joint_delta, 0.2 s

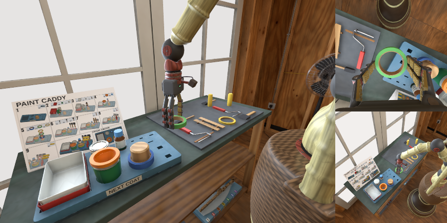R joints -42 8 30 103 -1 40 -3, 403 337 1001, 1 0 -100, -71 70 -1, 95. Torso joints 265. Base. Camera -153 516 1278, 89 -24 -38, -27 -96 -4

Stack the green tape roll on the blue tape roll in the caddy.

R439529493466509510518498
